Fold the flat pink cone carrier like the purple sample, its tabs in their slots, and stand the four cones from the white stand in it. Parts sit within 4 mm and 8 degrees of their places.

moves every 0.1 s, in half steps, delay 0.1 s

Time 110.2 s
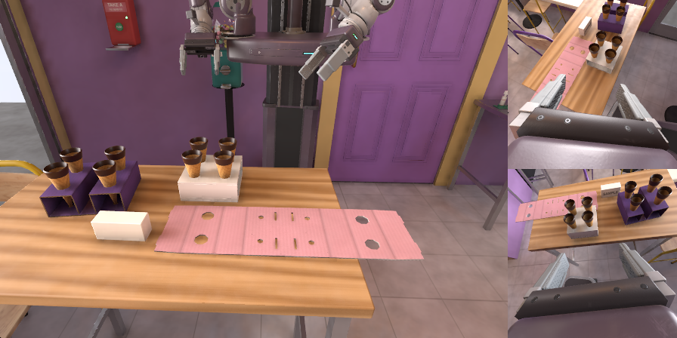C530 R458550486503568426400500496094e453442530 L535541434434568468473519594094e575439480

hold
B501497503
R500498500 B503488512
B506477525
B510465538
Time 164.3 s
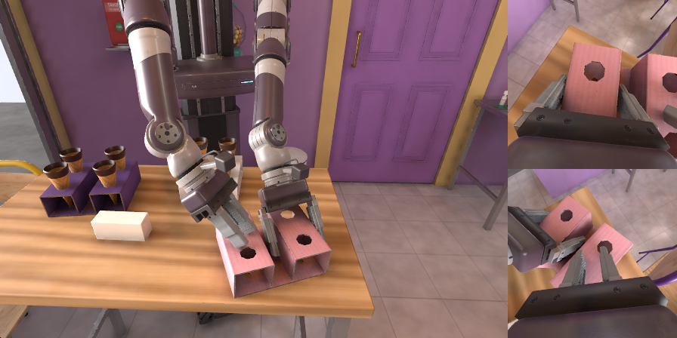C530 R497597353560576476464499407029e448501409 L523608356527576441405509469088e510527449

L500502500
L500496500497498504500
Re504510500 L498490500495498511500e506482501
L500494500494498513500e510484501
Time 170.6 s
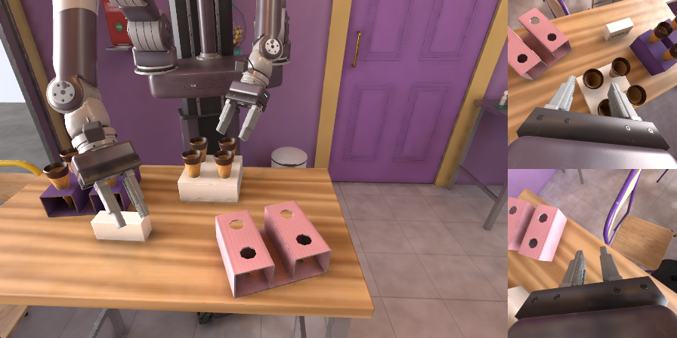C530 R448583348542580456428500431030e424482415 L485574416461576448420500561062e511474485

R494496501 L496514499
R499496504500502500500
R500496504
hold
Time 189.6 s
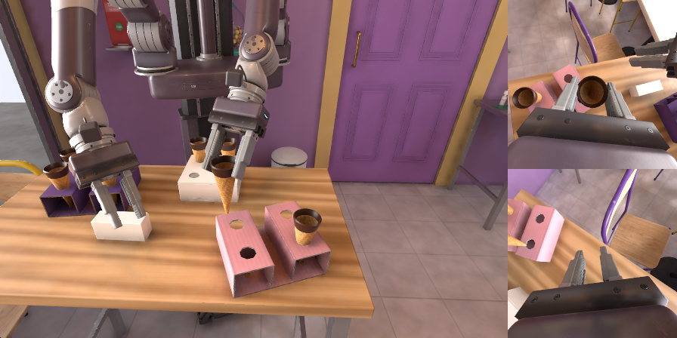C530 R448583347541580456427500432030e424481415 L486566359472575440410500543050e508478448

hold
hold
L510498483
L524500463498500500500
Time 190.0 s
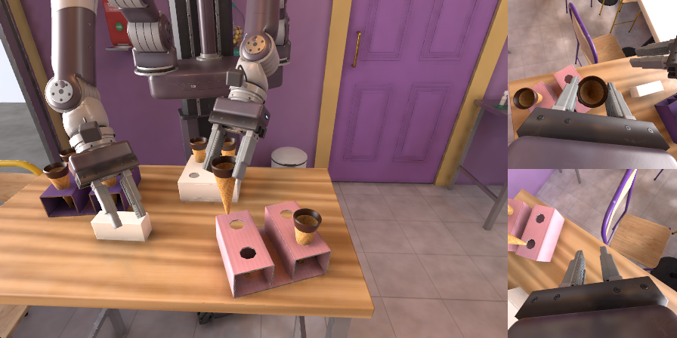C530 R448583347541580456427500432030e424481415 L486566359471575440410500543050e508479447

L535504443
L542508430498500502500
L540524434
L532542450
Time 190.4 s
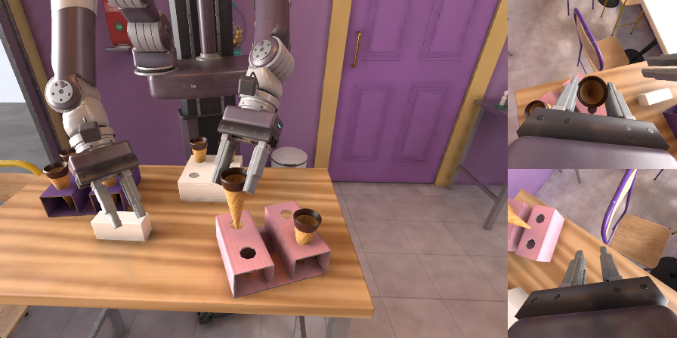C530 R448583347541580456427500432030e424481415 L493568346471574440410500543050e512491440

L517558474
L505566493
L500562502
L500554504
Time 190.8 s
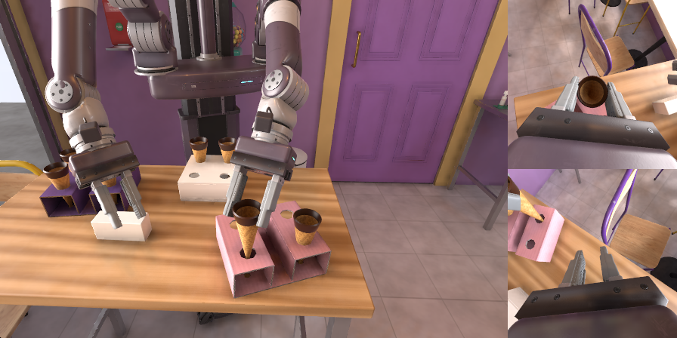C530 R448583347541580456427500432030e424481415 L496581341471574440410500543050e514504436

L502538502
L502526502498500500513
L500512504
hold
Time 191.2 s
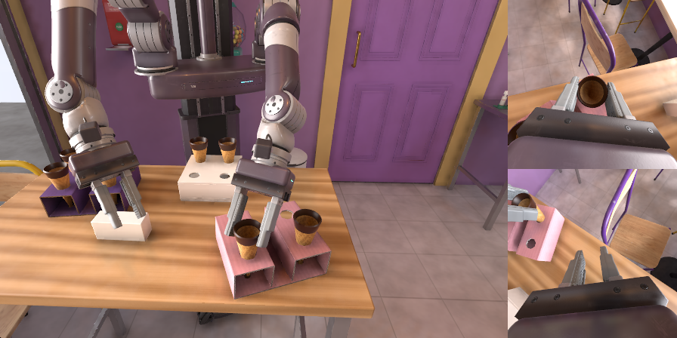C530 R448583347541580456427500432030e424481415 L497589340471574439410500543062e514509435

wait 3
L502498504
hold
L502496504
hold
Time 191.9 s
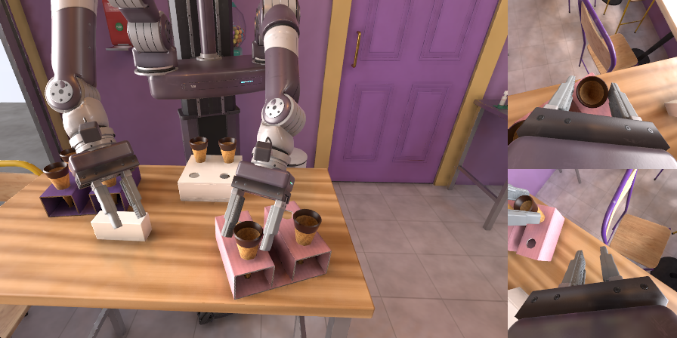C530 R448583347541580456427500432030e424481415 L497589340471574439410500543063e514509435

hold
hold
L508476515
L511450527
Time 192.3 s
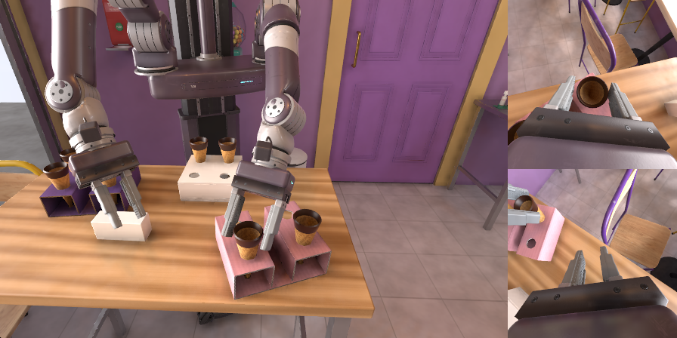C530 R448583347541580456427500432030e424481415 L497587341471574439410500543063e514507435

L515428538
L513426555
L504444578502504500500
L492470600504508500500
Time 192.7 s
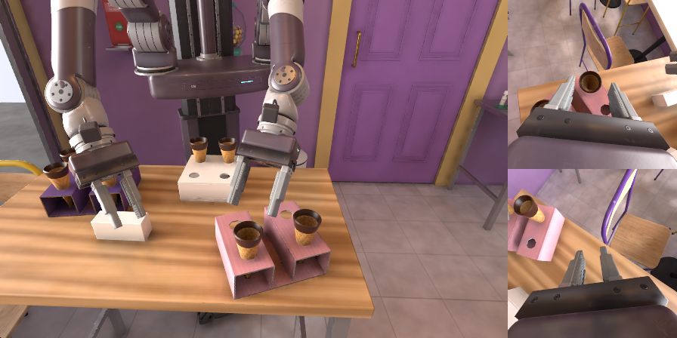C530 R448583347541580456427500432030e424481415 L499574351470573439410500544063e515488442

L488486610504510498500
L484492615504510498500
L483494619504512498500
L483494619504512500500e496454551
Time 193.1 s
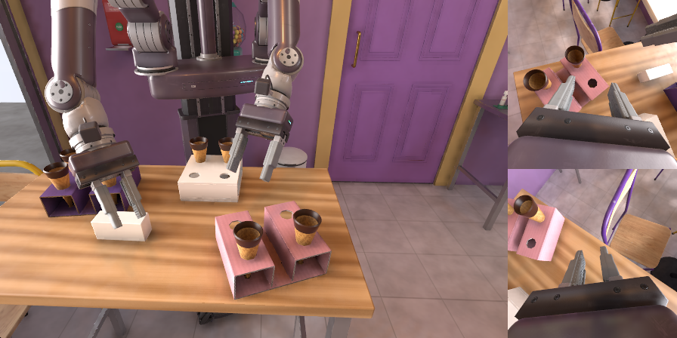C530 R448583347541580456427500432030e424481415 L496572374468575442413501550063e514476453

L482494617504512500500e496456549
L482496617504510500500e496458549
L482496617504510500500e495462553
Re500502498 L484494617504512498500e495468557
